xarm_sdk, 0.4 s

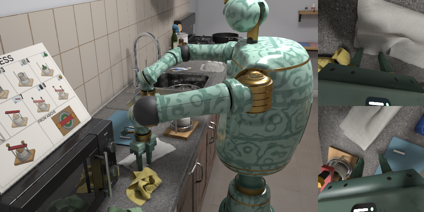R 457 -116 110, 0 0 -100, 90 43 0, 43. L 430 101 15, 0 0 -100, -45 -89 0, 44. Base. Camera 128 1126 726, 20 -90 -39, -98 -21 -4
right.set_servo_cartesian([456.9, -115.9, 110.5, -179.9, 0.0, 115.6])
right.set_gripper_position(329)
left.set_servo_cartesian([430.5, 101.1, 14.9, -179.9, -0.1, -26.9])
left.set_gripper_position(344)
base.move(0.0, 0.0, 0.0)

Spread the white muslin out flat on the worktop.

right.set_servo_cartesian([460.3, -108.4, 107.0, -180.0, -0.4, 126.9])
right.set_gripper_position(388)
left.set_servo_cartesian([420.3, 89.9, 55.4, -179.7, -4.2, -27.4])
left.set_gripper_position(375)
base.move(0.0, -0.1, 0.0)
